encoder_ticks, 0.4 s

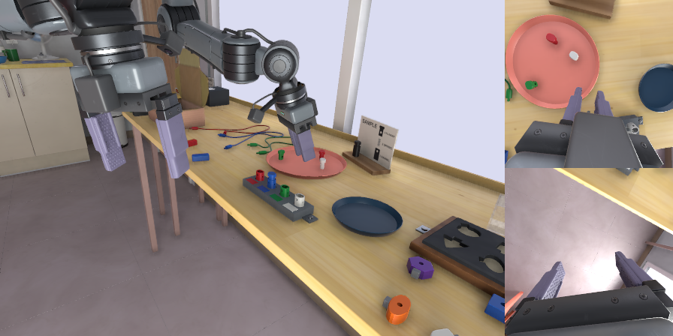R joints 4 -7 -38 94 15 -96 78, 386 39 164, 2 12 -99, 82 56 9, 94. L joints -21 4 4 104 45 -71 27, 296 412 73, 10 32 -94, 96 -30 0, 27. Torso joints 622. Base. Camera 752 -43 312, -75 52 -41, 56 83 1
2089,1973,1621,3123,2217,951,2940,94,1807,2095,2089,3227,2562,1240,2353,27,622,0,0,2048

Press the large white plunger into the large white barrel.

2089,1972,1621,3122,2217,951,2939,94,1899,2162,2050,3124,2802,1141,2463,27,622,0,0,2048
